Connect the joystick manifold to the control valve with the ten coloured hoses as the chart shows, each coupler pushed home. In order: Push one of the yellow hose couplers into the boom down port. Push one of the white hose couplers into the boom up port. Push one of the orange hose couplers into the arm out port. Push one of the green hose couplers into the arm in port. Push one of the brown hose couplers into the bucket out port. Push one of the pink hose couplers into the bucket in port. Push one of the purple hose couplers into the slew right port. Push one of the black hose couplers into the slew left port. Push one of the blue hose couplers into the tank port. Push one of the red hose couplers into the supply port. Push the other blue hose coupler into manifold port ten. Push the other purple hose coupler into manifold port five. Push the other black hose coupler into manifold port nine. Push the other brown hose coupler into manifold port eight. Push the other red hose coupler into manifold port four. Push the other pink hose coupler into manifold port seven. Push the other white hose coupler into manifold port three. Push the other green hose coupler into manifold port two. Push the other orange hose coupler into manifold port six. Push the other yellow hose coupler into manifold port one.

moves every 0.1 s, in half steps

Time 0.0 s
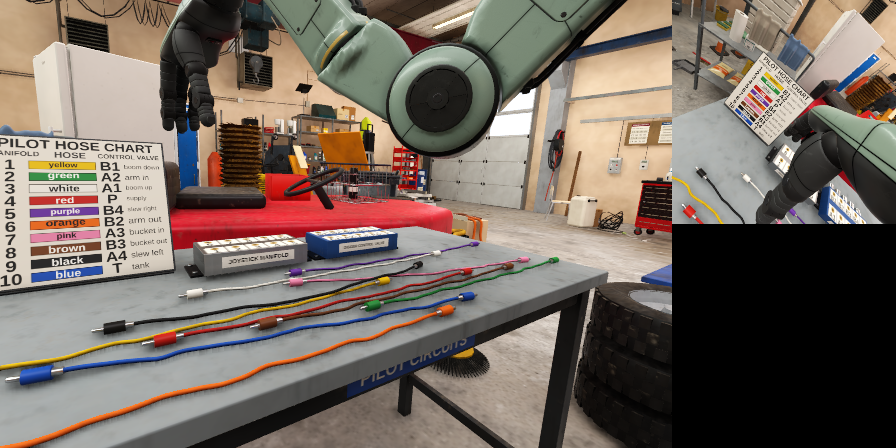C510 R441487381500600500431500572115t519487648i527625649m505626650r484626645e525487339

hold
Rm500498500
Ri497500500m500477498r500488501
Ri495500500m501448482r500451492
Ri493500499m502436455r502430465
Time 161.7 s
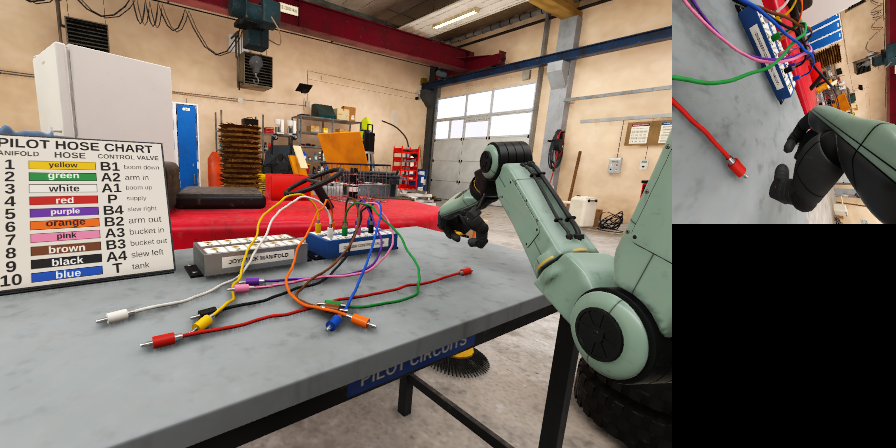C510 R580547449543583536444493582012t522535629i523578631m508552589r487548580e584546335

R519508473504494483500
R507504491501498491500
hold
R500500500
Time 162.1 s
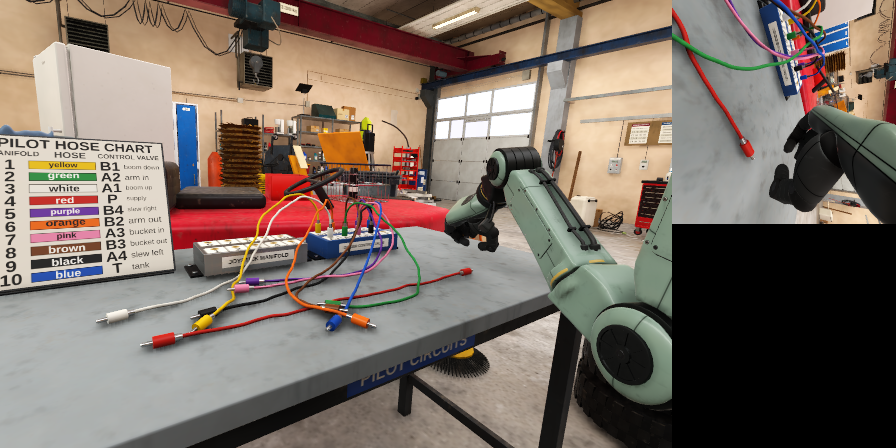C510 R582548446548579539441497580012t522535629i523578631m508552589r487548580e585546329

hold
R497504499501502497500
R491514495506502493500
R485528491511504485500
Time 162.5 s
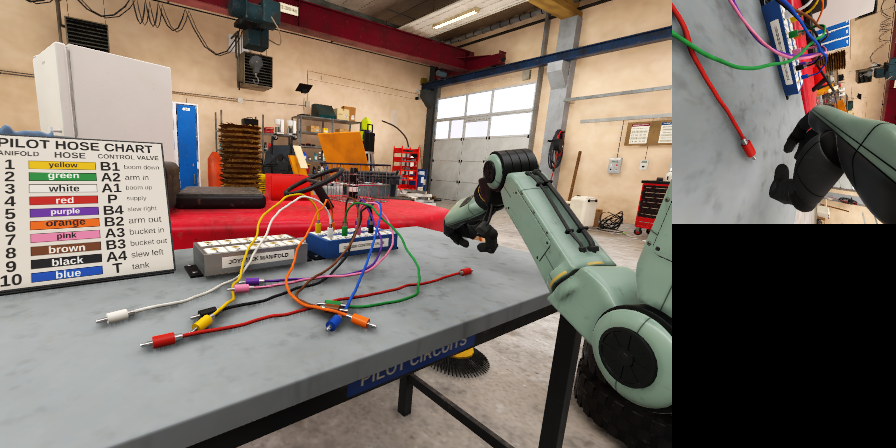C510 R582549446550577540441497581012t522535629i523578631m508552589r487548580e585547327

R479542487515506479500
R477546486517506478500
R482544488514504481500
R491538493508502488500
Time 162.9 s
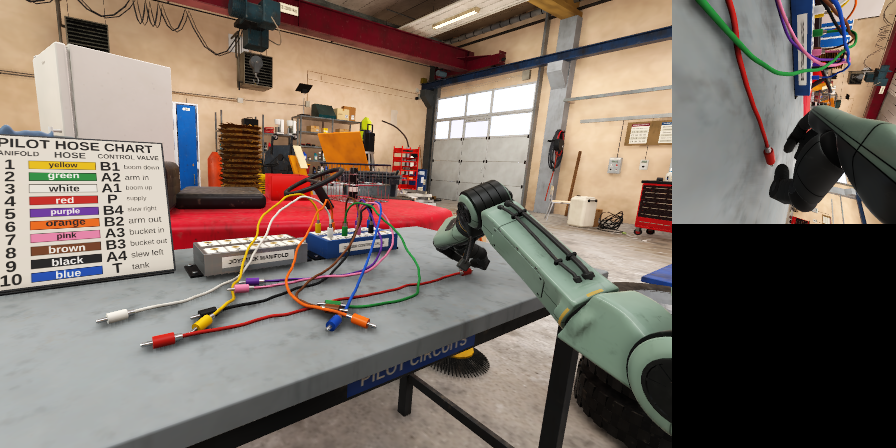C510 R578558443563563545445497583012t522535629i523578631m508552589r487548580e586547317

R497532497
R497522499
R500514500
R502508499
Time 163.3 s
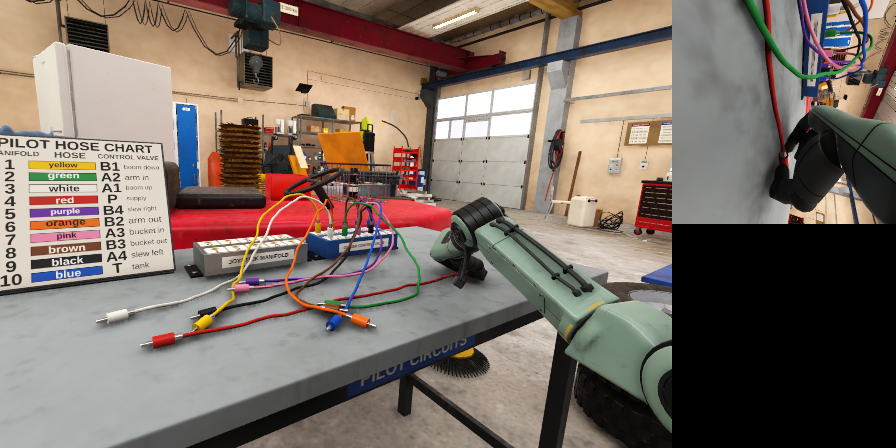C510 R578563443565561545445497583011t522535629i523578631m508552589r487548580e587548315

R502506499
Rt501500500
R500504500
hold
Rt501503501i500496500
Rt501504501i501495500
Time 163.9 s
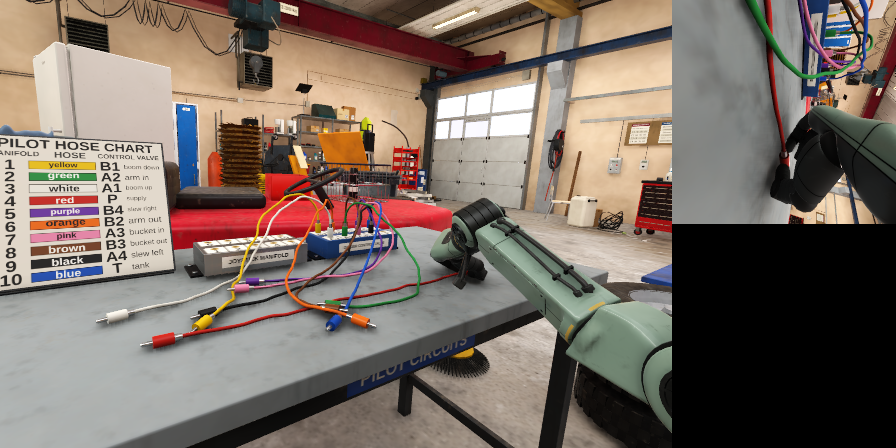C510 R578563443565561545445497583009t521536629i523577631m508552589r487548580e587548315

Rt501504500i501495500
Ri501494500
Rt501502500
Ri501494500
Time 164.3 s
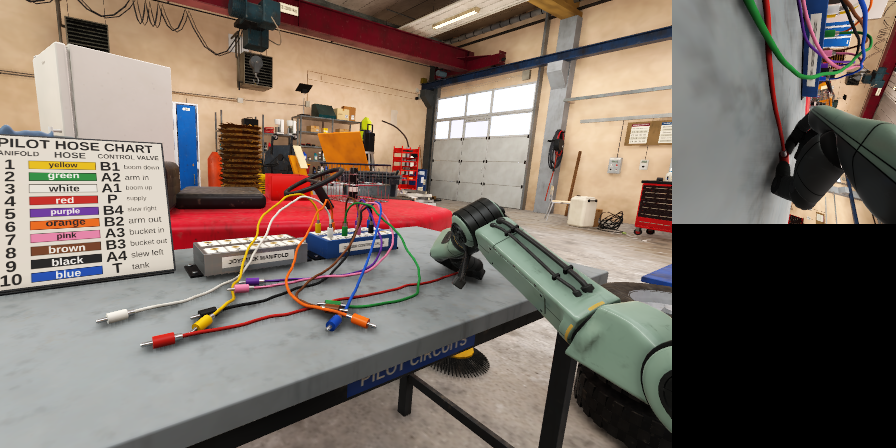C510 R577562443565561545445496583004t522540629i524572631m508552589r487548580e587548315

Rt500497500i501494499
Rt501502498i501495497m500500499
Rt501511494i502488493m500500497r500500497
Rt503520489i504483489m500500496r500500496
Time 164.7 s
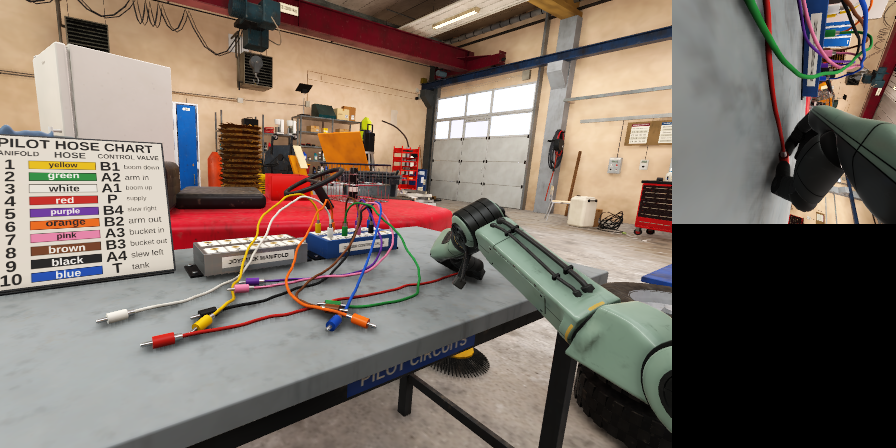C510 R578563443565561545445496583003t522539628i524569630m508553588r487548578e587548315

Rt503521489i504482489m500500496
Rt503522489i504480488m500500496r500500497
Rm500500496r500500497
Rm500500496r500500497
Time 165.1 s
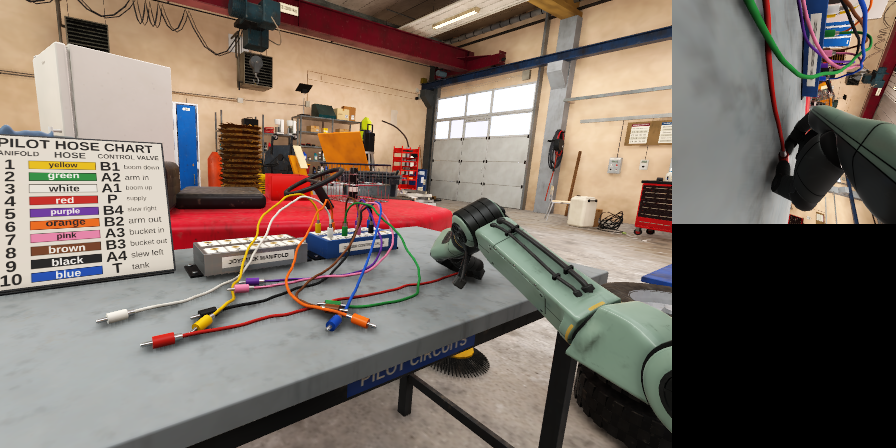C510 R578562443565561545445496583002t522540628i525570631m508553582r487548574e587548315

Rm500500496r500501497
Rm500500496r500501497
hold
Rm500501497r500501497
hold
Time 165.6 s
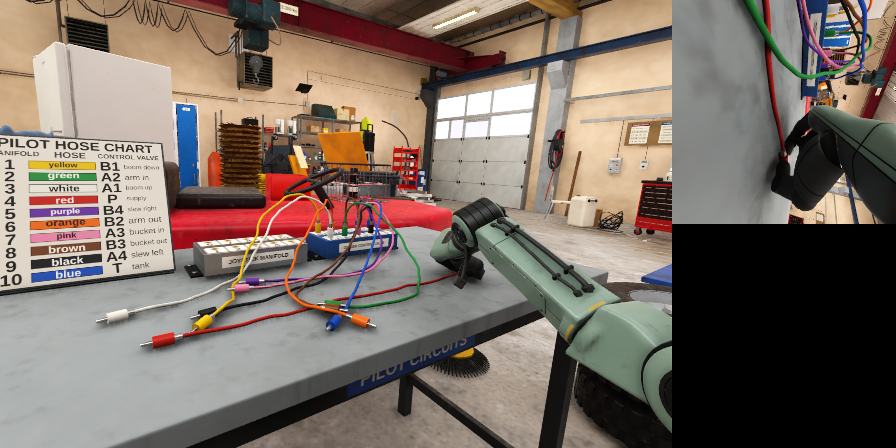C510 R578562443565561545445496583002t523540628i525570631m508553577r486550569e587548315

hold
R500498500r500502498
R500486500498500501500
R502458506497502508500t502519489i503481488m500500499
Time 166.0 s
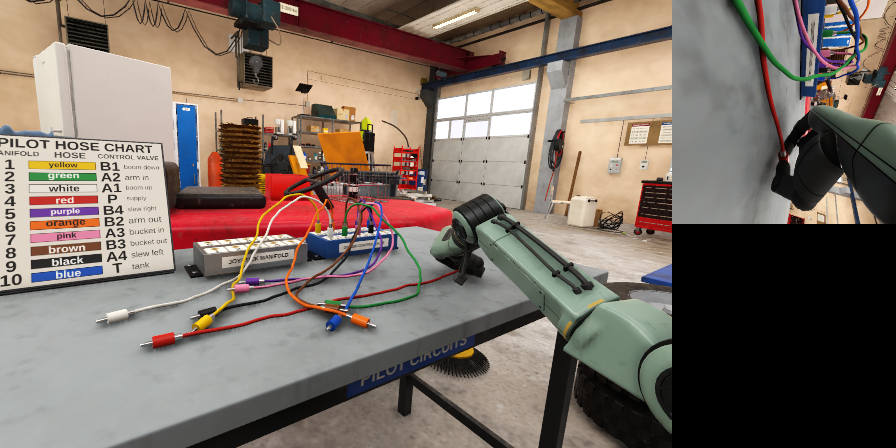C510 R578560443564563545445497584002t523540628i525570631m508554576r486552567e587548315

R506434515494506518500t502515492i502485491m500501498r500501499
R504418531492510532500t502514493i502486492
R500416546486514545500t502517491i503483490
R491428560484514550500t502519490i504481489m500500501r500499501
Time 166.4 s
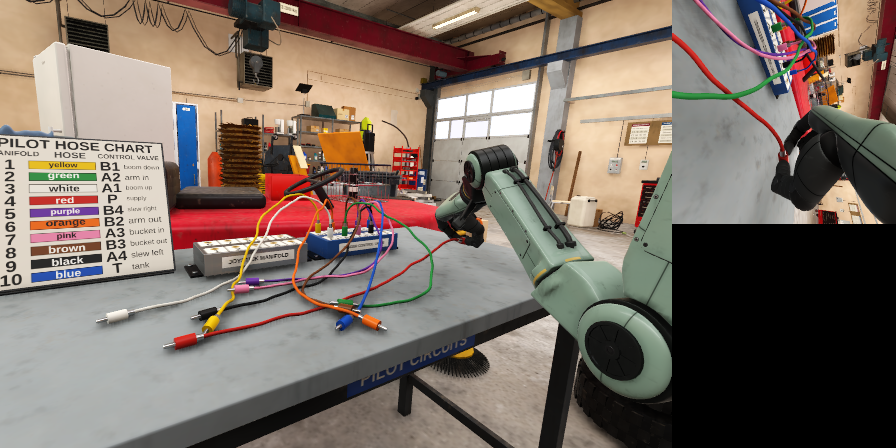C510 R577544450547581535454489588003t523540628i526569631m508555574r486553566e583546332

R479444569484516550500t502521488i503480487
R472456577483516553500t502519490i502482489
R462466585483516557500t503521488i503480487
R455474593483518562500i504480487
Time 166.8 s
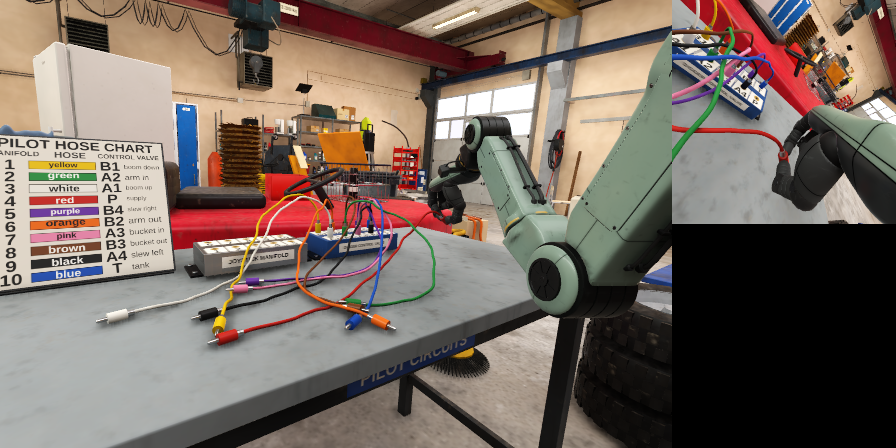C510 R568536468513597519471486595002t522541628i526570631m508555575r486552567e581537359

R442480594482520566500
R429486589481520569500
R420494579481520569500
R415500571482520566500
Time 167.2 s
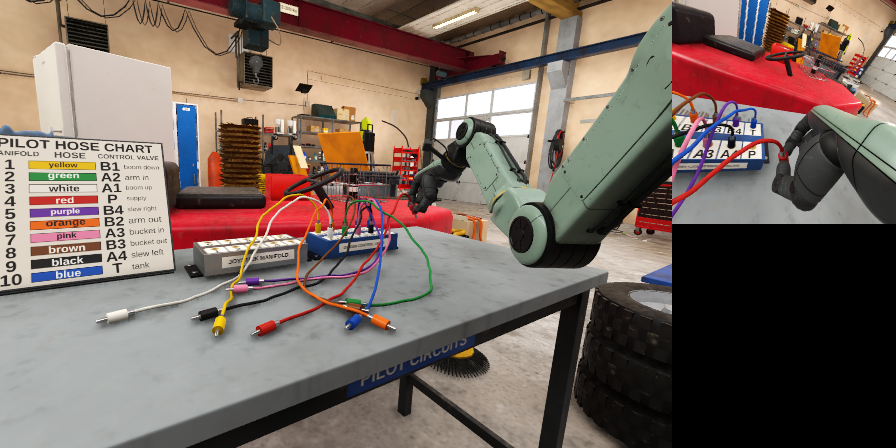C510 R550533486465593504492492599003t522540629i524570631m508555575r486552567e582526378

R418512558485518558500
R430524545492516547500
R449536528495510530500
R466540512498506516500
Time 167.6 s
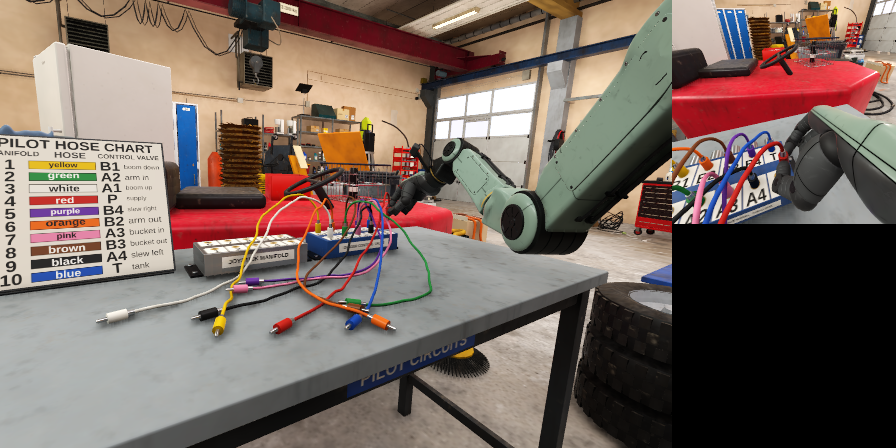C510 R535538495439579501502500600003t522540629i524570631m508555575r486552567e581522382

R480534504
R489528500
Rt504519489i504482488
Rt503516491i503485491m500500499r500501499
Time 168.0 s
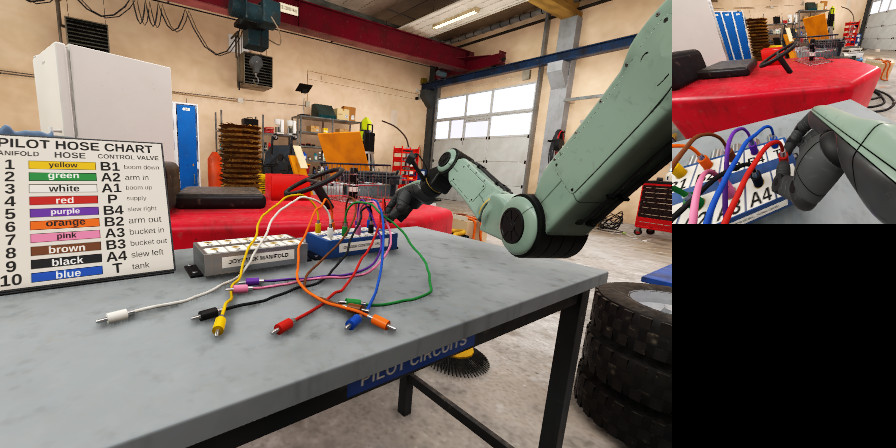C510 R533542495438578502503500600003t522540629i524570631m508555575r486552567e580523381

Rt502511494i502489494
Rt502510495i502491495
hold
Rt501510495m500500501r500499500
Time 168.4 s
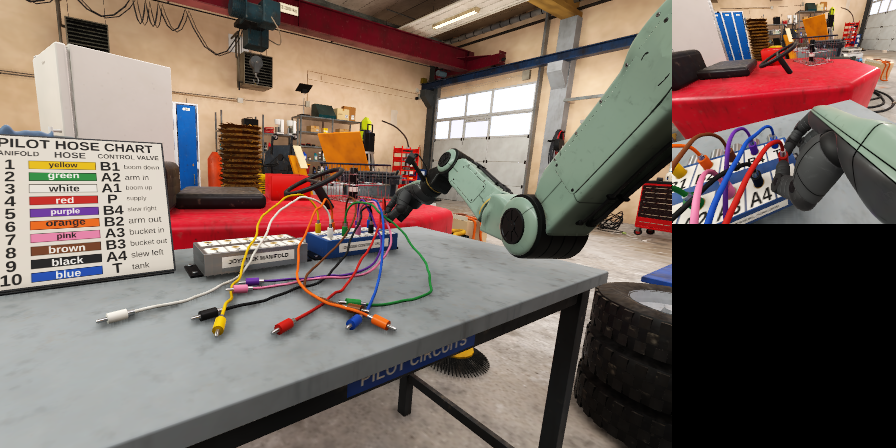C510 R533542495438578503503499600003t523540628i525569631m508555575r486553566e580523381

hold
hold
hold
hold
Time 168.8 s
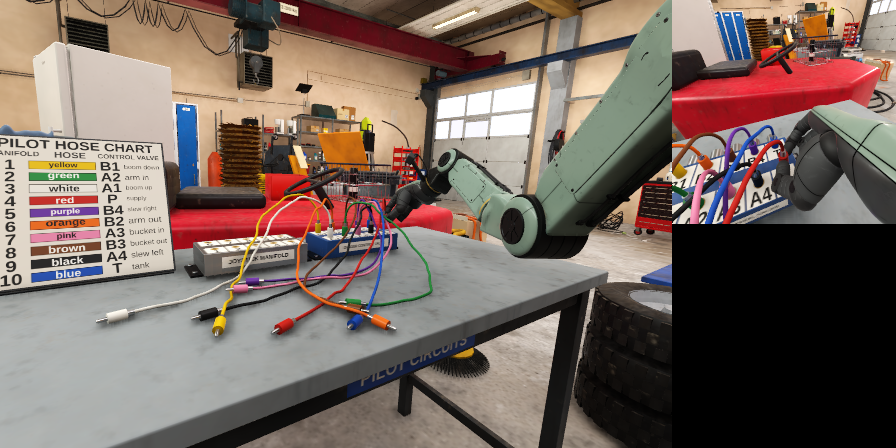C510 R533542495438578503503499600003t523540628i525569631m508555576r486552567e580523381

hold
hold
hold
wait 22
R499506498
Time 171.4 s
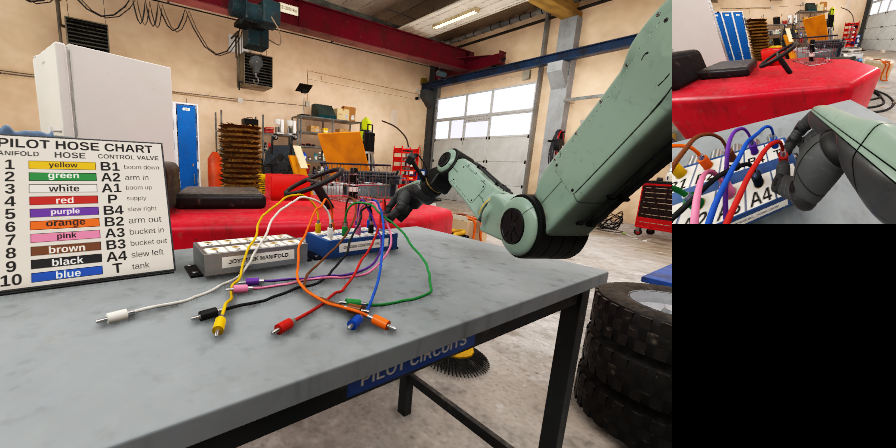C510 R533542495438578503503499600003t523540628i525570631m508555576r486552567e580523381

R499514498
R499520498
R499520498
R499516498
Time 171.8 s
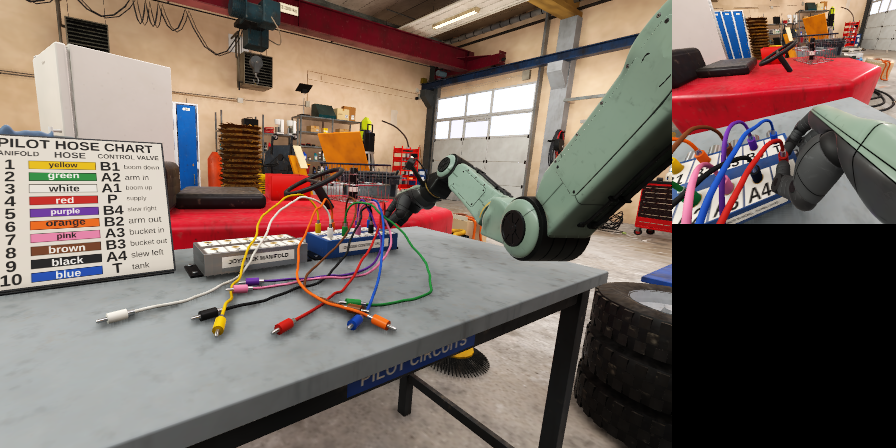C510 R533546495438578502503499600003t523540628i525570631m508555576r486552567e580524380

R500510500
Rt502512494i502488494r500500501
Rt502514493i502486493
Rt503516492i503484491
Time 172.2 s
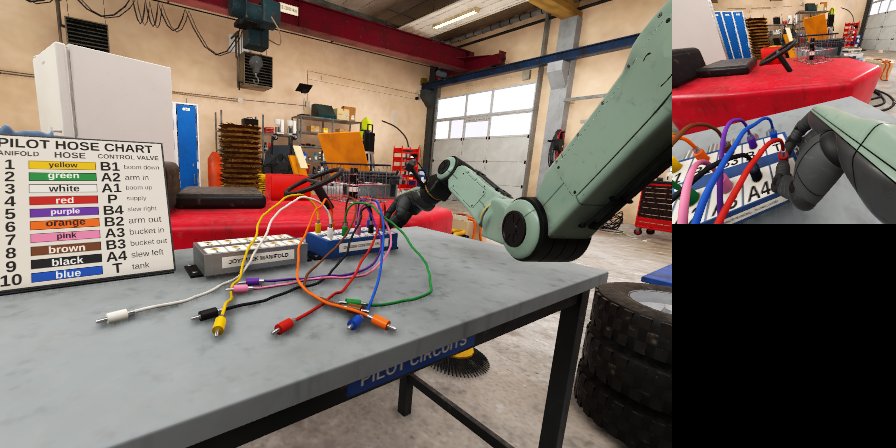C510 R533547495438578503503499600003t523540628i524570631m508555576r486552567e580524380

Rt502518490i503483490
Rt502520489i504481488
Rt502521488i503480487
R498506501t503522488i502479487
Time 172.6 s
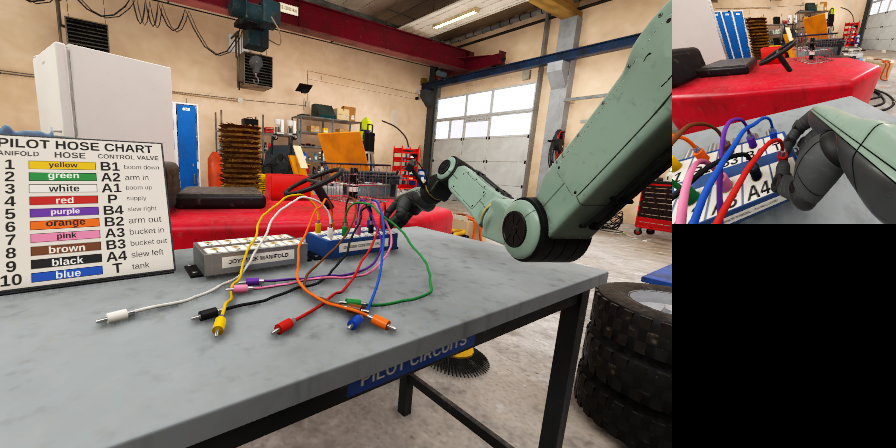C510 R533547495438578503503499600003t523540628i526569631m508555576r486552567e580524380

R496512500i503479486
R497518499
R497520497t503523487
R497518497
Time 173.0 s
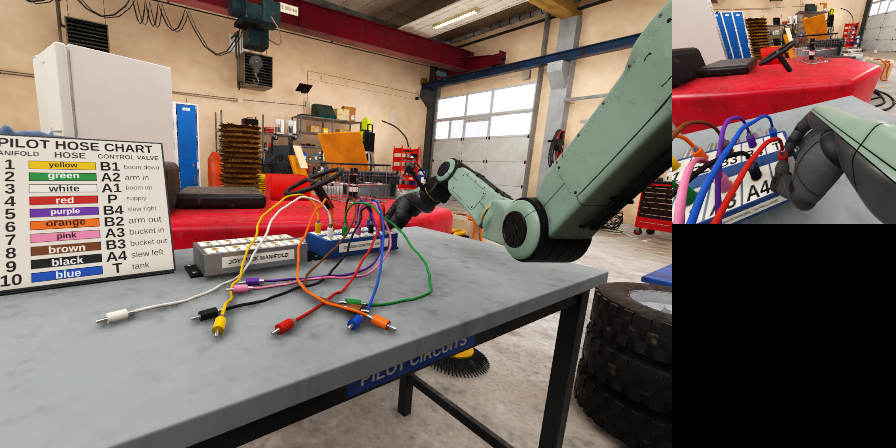C510 R533548495438578503503499600003t524540629i524569631m508555576r486552567e580524379

R497522497
R497524499
R497526497
R495528498
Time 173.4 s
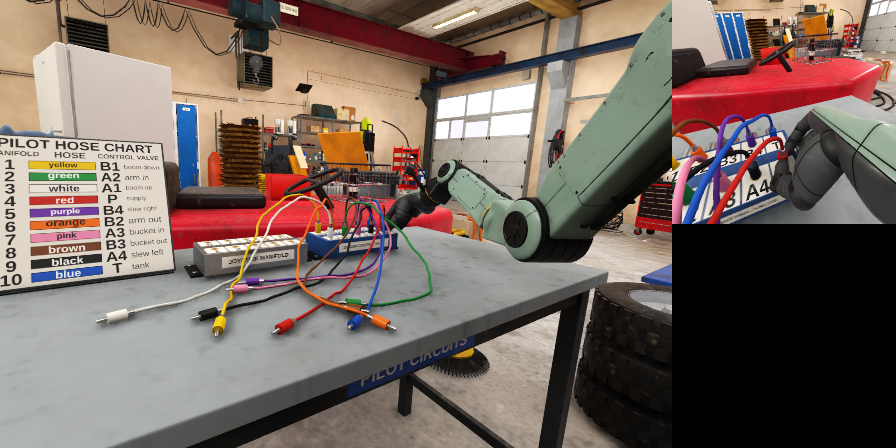C510 R533549495438578504503498600003t525540628i524569630m508555576r486552567e580525379

R495528498
R495526498t501522487
R495522498
hold
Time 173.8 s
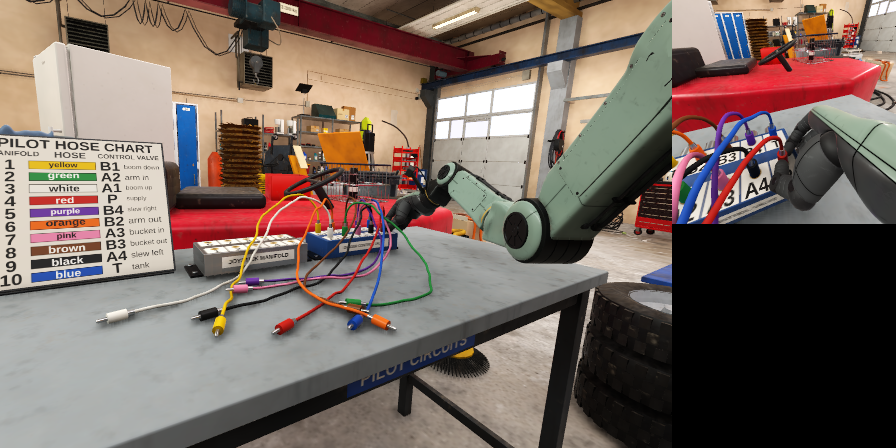C510 R533550495438578504503498600003t525540628i524569630m508555576r486552567e580525379

hold
R495514498
R497508497
R497500499
R497494499
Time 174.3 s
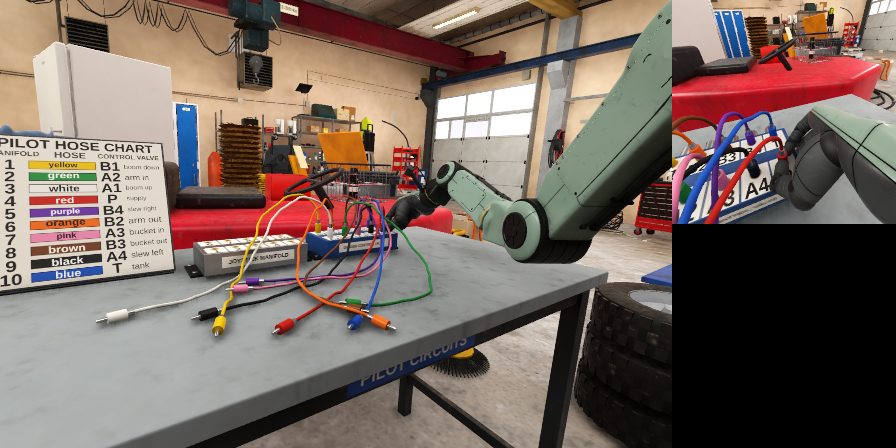C510 R533550495438578503503499600003t525540628i524569630m508555576r486552567e580525379

R497492499
hold
hold
Rt500512494i502488493
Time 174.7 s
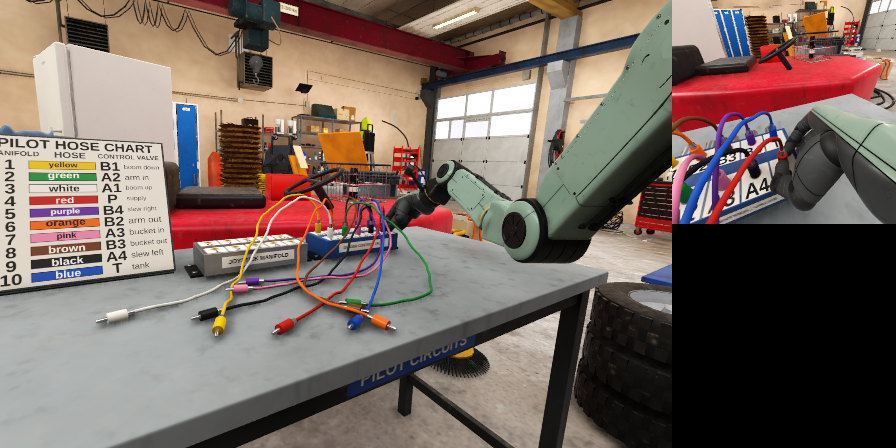C510 R533549495438578502503500600003t524540628i524569631m508555576r486552567e580525379

Rt501500500i500499500
Rt500499500i500501500
hold
Rt501499499i500501499
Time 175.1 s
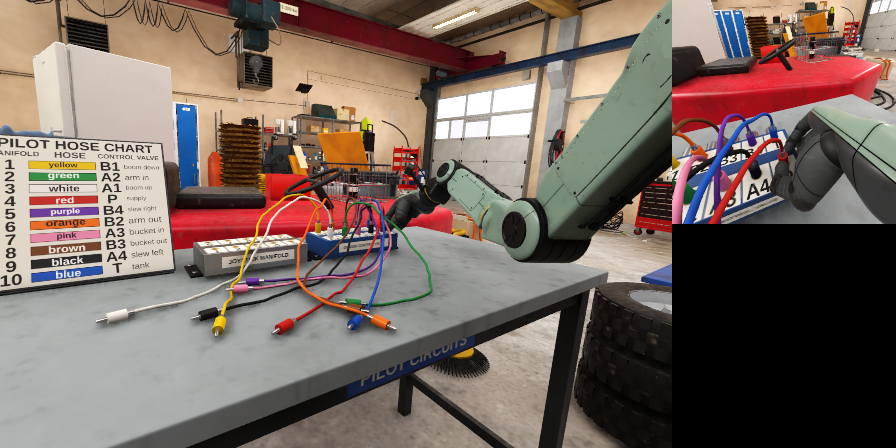C510 R533549495438578503503499600005t524539629i524571631m508555576r486552567e580525379

Ri500501499
Rt500495500i499505499m500500501r500500501
Rt499493501i499508500m500499506r500498505
Rt498496500i499506500m500499507r500497508
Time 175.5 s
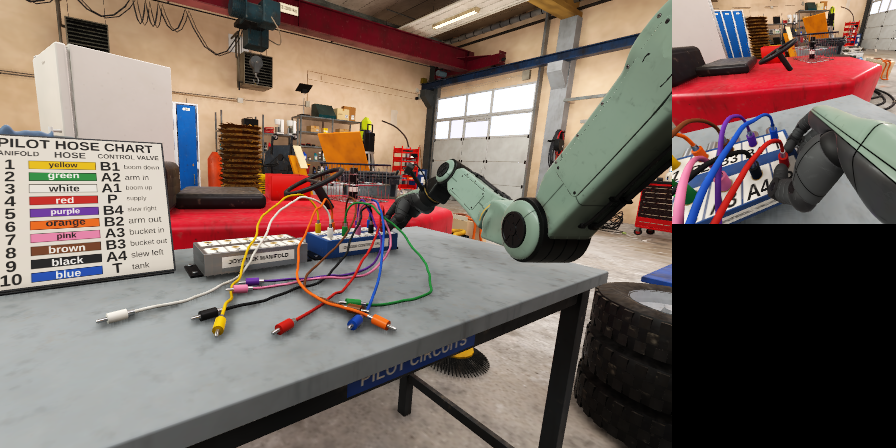C510 R533549495438578502503499600014t524533629i523577630m508554579r486550571e580524379

Rt499500500i500502500m500500507r500497508
Rt499503500m500500507r500499506
Rm500499506r500500504
Rm500499505r500500503
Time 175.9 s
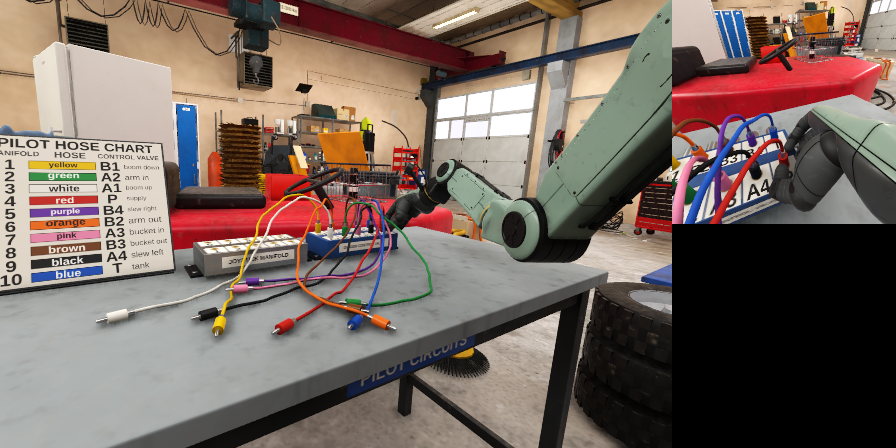C510 R533549495438578502503499600011t523535629i524578630m508553588r486548578e580524379

hold
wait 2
R506496500
R516488497
R526474494502498499500
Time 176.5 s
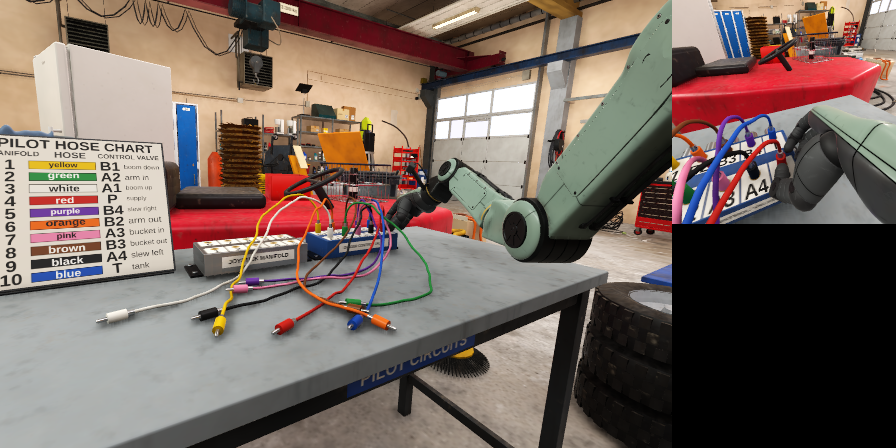C510 R534547495438578502503499600011t523535629i524578630m508553589r487548580e581525379

R533460486503494497500
R526448465505486491500
R513442443508478488500
R494440420512468482500
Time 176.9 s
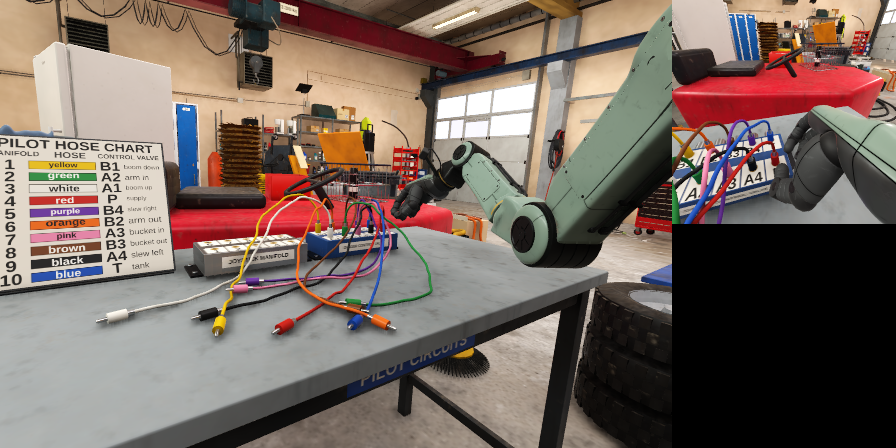C510 R540537487442582501494495600011t523535629i524578630m508553589r487548580e583526377

R479444403515460479500
R465450396517456478500
R455460393516454476500
R444472393516454476500
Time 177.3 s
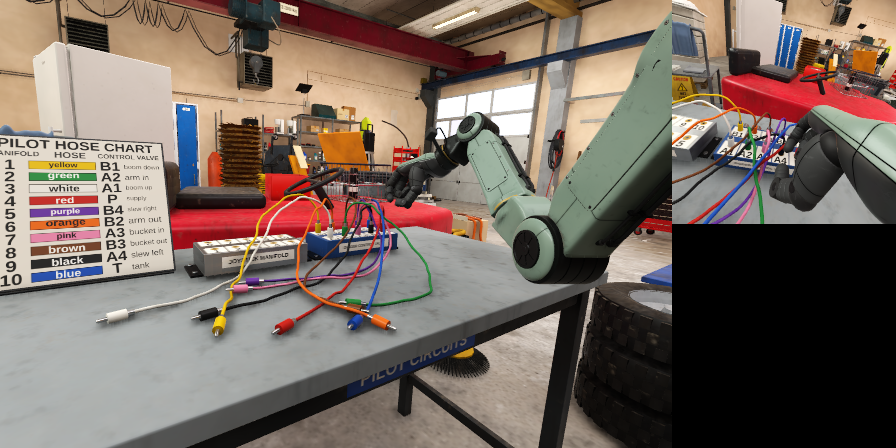C510 R534526464458591497462485591011t522535629i524578630m508553589r487548580e581531371

R434484395516454476500
R428492396516454476500
R426496397516454476500
R422498396516454476500
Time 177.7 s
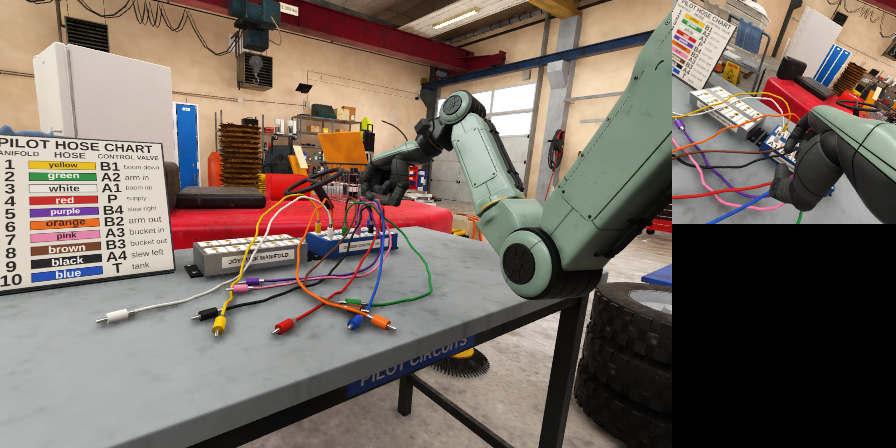C510 R520524442477597500431484571011t522535629i524578630m508553589r487548580e573534364

R419500400516454476500
R414506408516454476500
R408514420516456476500
R406520436516460476500
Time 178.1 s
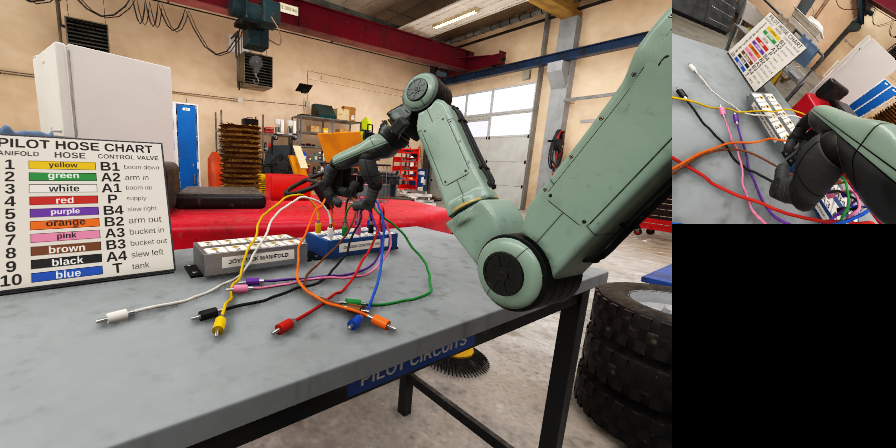C510 R502526422495599509410492542011t522535629i524578630m508553589r487548580e562535359

R412524450514464481500
R434518467510474487500
R459510480506484493500
R483504490503492497500
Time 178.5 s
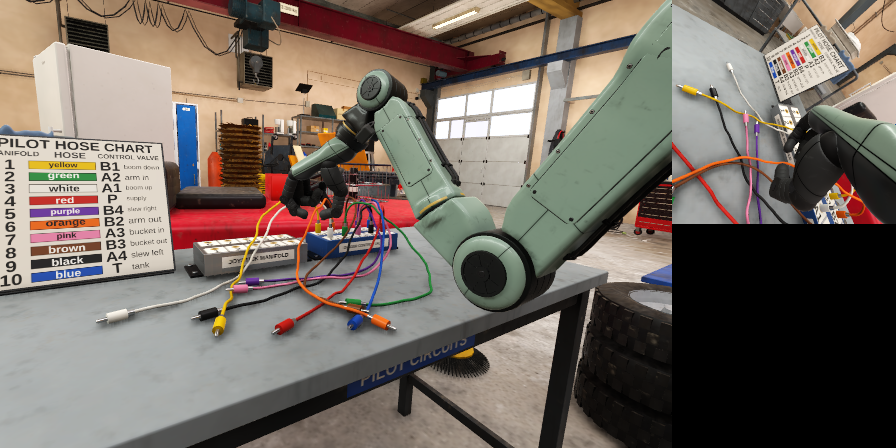C510 R487530414504598517403500522011t522535629i524578630m508553589r487548580e554533356

R497502497500496500500
hold
hold
R491506489496498500500
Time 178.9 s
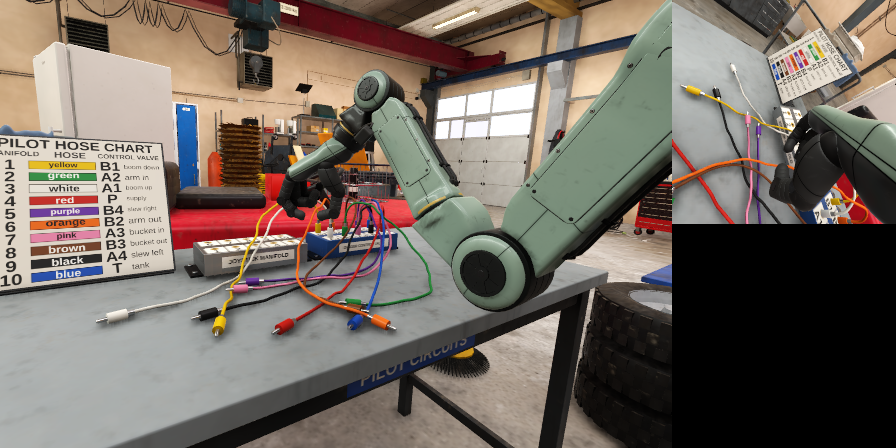C510 R486530414504598517402500521011t522535629i524578630m508553589r487548580e553533356

R479512476489494500500
R464522461483488501500
R451530445474482500500
R439538432468478501500
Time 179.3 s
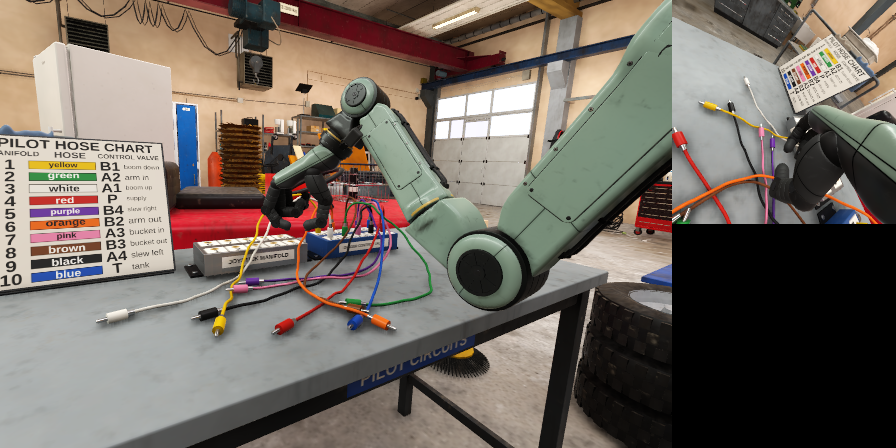C510 R479535405503600504401503511011t522535629i524578630m508553589r487548580e551532355

R432542427466476501500
R431546423464474502500
R430544421463474500500
R436540429466478501500
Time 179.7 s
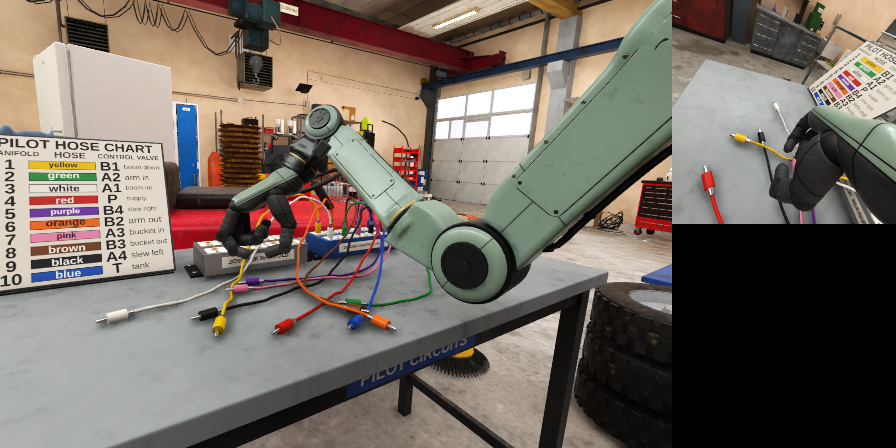C510 R464544386506597478401504491011t522535629i524578630m508553589r487548580e545530355

R444536439470482502500
R459526454479486502500
R475516471488492503500
R487508486493496503500
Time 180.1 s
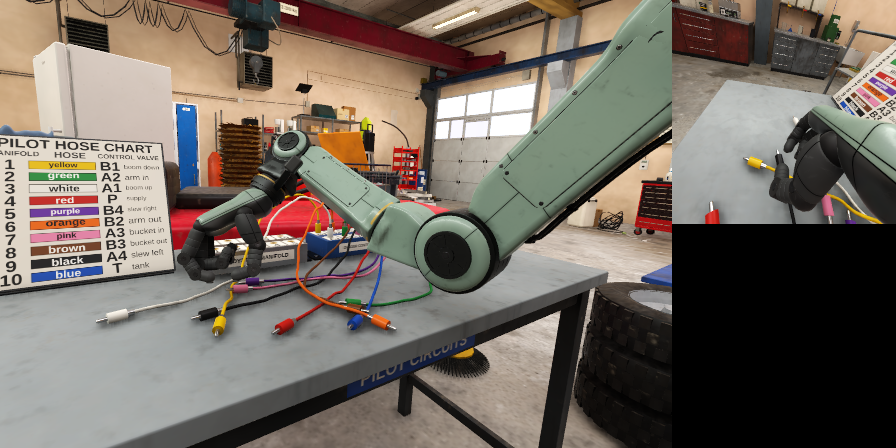C510 R454550375509592463402501479011t522535629i524578630m508553589r487548580e540527355

hold
hold
R503506492
R507514480
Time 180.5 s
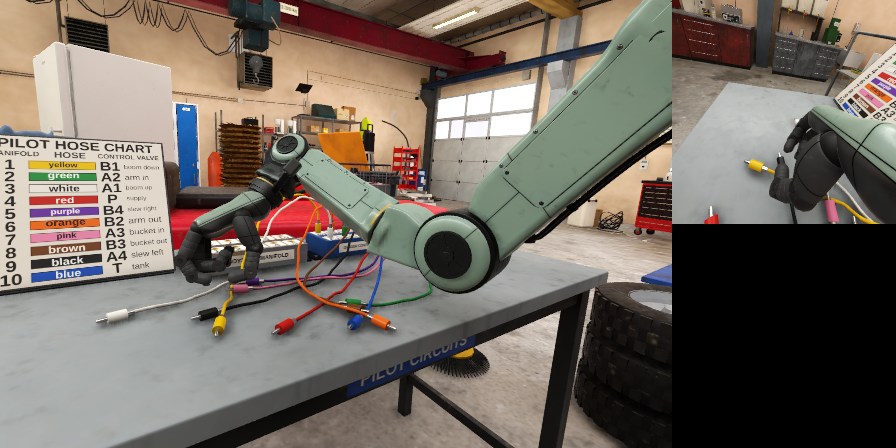C510 R454551374508592462402500479011t522535629i524578630m508553589r487548580e540527354

R509526466500498500500
R510536457500496500500
R510538461500496500500
R508536473
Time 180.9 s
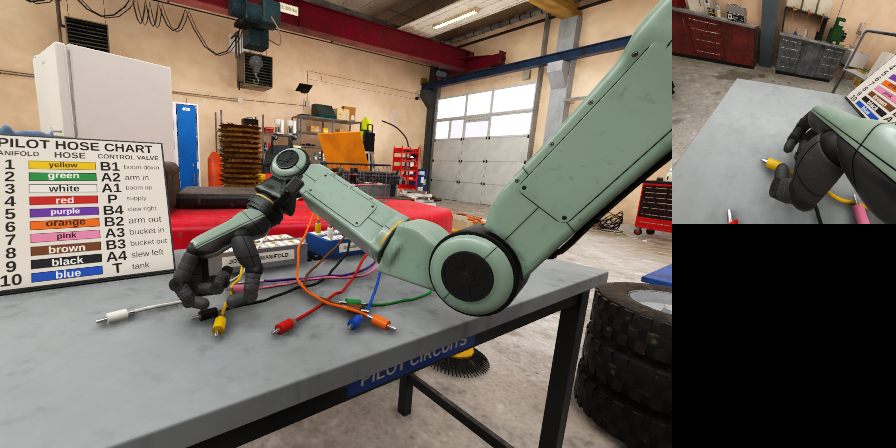C510 R456558366509592462403500476011t522535629i524578630m508553589r487548580e544532349

R505532487
R500528496
R500520500
R500512500
